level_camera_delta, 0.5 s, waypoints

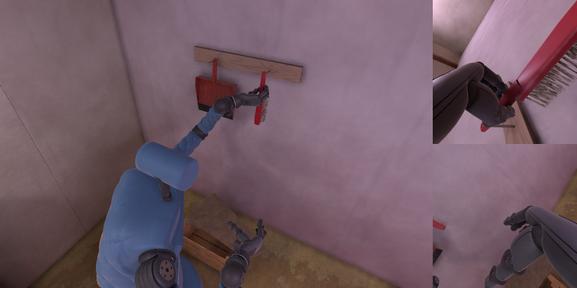R 100 846 563, -21 17 96, 95 27 17, 96, tips 17 -13 122, 29 106 123, 6 107 125, -18 107 121. L 215 593 1136, 58 -23 78, -80 -1 60, 16, tips 17 -28 123, 25 -60 124, 6 -61 124, -14 -62 120. Camera 1780, -1 63 78, 100 1 0

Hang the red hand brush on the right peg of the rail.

R500500500 L522508538500500500485t504463483i498521490m500513494r500503499
